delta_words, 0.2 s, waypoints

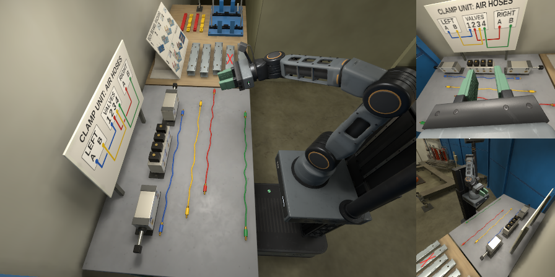R 44 540 623, -95 29 -7, -9 -4 100, 35. Base. Camera 924, -1 82 57, 100 2 0

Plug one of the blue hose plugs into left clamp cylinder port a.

R left 41 down 8 near 39 ccw 7 tipright 2 B500500500
